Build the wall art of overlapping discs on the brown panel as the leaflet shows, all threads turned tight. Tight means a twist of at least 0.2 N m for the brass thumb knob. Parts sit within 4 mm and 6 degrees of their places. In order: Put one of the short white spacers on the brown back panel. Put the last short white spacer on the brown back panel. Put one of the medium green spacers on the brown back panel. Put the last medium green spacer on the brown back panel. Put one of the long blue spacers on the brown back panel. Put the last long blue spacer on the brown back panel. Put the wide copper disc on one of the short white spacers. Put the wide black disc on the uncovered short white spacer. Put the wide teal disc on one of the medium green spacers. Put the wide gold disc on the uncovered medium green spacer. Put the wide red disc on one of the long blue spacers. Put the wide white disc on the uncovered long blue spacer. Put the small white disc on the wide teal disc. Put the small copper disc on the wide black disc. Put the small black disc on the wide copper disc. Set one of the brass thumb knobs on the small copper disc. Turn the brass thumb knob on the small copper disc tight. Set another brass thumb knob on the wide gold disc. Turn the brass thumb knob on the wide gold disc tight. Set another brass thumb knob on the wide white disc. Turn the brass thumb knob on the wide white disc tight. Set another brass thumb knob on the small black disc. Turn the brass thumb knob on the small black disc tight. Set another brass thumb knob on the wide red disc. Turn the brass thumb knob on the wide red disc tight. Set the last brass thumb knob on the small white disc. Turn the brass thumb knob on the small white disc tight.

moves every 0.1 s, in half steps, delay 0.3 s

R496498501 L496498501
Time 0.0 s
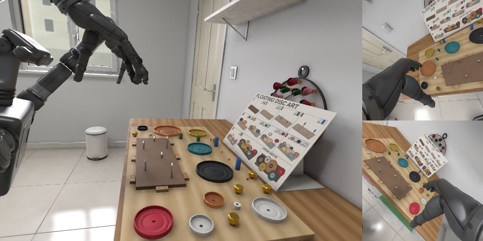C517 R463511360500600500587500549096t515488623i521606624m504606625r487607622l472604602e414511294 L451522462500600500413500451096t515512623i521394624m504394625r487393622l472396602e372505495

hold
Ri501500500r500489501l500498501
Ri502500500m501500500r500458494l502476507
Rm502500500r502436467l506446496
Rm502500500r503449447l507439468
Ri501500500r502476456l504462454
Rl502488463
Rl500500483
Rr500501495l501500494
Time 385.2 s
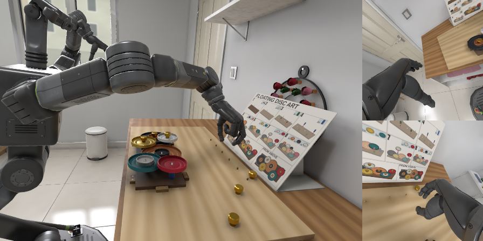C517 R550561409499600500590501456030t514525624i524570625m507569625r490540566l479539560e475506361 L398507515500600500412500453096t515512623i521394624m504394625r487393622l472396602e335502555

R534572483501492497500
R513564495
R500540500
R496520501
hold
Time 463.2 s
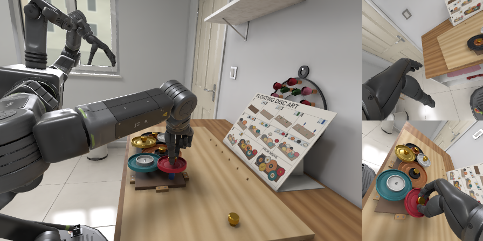C517 R501569385499600499521501598018t513531624i524564626m505564625r490541557l479541552e442535312 L398507514500600500412500453096t515512623i521394624m504394625r487393622l472396602e335502555

R499496503499604498500
R499496503497604499500
R499498503497606499500
R499496503497608499500e576438549 Le500500500
R501496502497610499500t505519494i498488496r500501500
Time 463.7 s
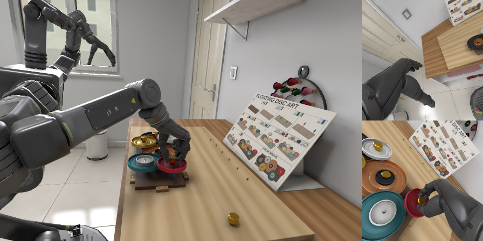C517 R500569385499600501591501542018t514531624i524564626m505564625r490542556l478542551e438537309 L398507514500600500412500453096t515512623i521394624m504394625r487393622l472396602e335502555

R501496502497612499500
R501498502496610501500e576426585
R501496502496610501500
R500496500496610501500
R500496500498610501500e542458574
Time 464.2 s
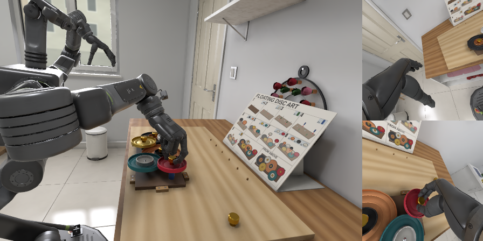C517 R500570385500600502587501450018t515531624i524564626m505563625r490543556l478542551e455523322 L398507514500600500412500453096t515512623i521394624m504394625r487393622l472396602e335502555

R500496500498610501500e530448568
R502496499497608499500e520452559
R500496500497582499500
R499496498500540500500
R499496498
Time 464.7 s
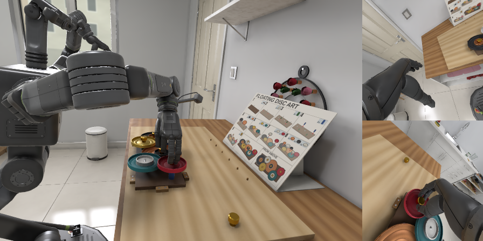C517 R501570386500600501507501400018t515531624i524564626m505563624r490543556l478542551e468510341 L398507515500600500412500453096t515512623i521394624m504394625r487393622l472396602e335502555

Rt502520493
hold
Rt502514496i499492498m500495498
R499496498500494500500t501504499i500497499m500498499
R499496498500484500500t501499500i500501500m500501500
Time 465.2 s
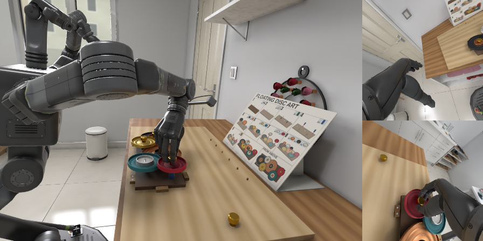C517 R501570386500600501471501404018t515531624i524564625m505563625r490543556l478542551e469507346 L398507514500600500412500453096t515512623i521394624m504394625r487393622l472396602e335502555

R499494498500462500500t500499500i500502500m500501500
R500492500500438500500t500499500i500502500m500502500e486494480
R498494501500414500500t500498500i500503500m500503500e479498465
R497496499499398498500t500495500i500504500m500505500r500499502l500499501
R497498499499392498500t500496500i500503500r500497503l500498504
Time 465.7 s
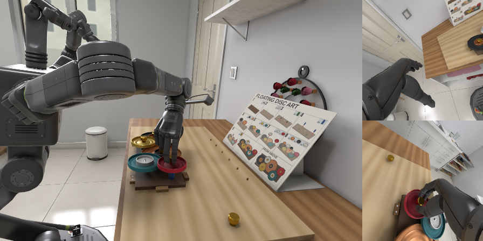C517 R501569385500600501489501401022t515528625i524566626m505565625r490543556l478542551e469508344 L398507515500600500412500453096t515512623i521394624m504394625r487393622l472396602e335502555

R497498499500390500500m501502501r500498506l501498506e452540422
R498500501500388500500r500500504l500499504
R498500501500390500500m501499500r500500503l500500502e436586413
R497498499500390500500r500500502l500500502
R499498496500390500500r500500502
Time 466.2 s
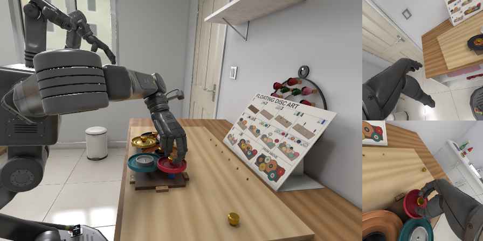C517 R501568385499600500572501430031t515524625i524570626m506570625r490540561l478540555e460512330 L398507514500600500412500453096t515512623i521394624m504394625r487393622l472396602e335502555

R499498498502392499500t500501500r500500502
R500500500500394500500r500500502l501500501
R500500500500394500500r500500502
R502498499502394499500l500500501
R502498499503394501500l500499501
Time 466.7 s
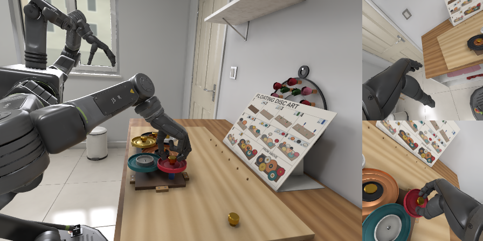C517 R500569385499600500598501520030t515524625i524570626m507569625r490541564l478540558e443534312 L398507514500600500412500453096t515512623i521394624m504394625r487393622l472396602e335502555

R503498501501396502500r500499501
R503498501501392502500
R503498501501390502500
R501498502502388499500
R501498504502388499500
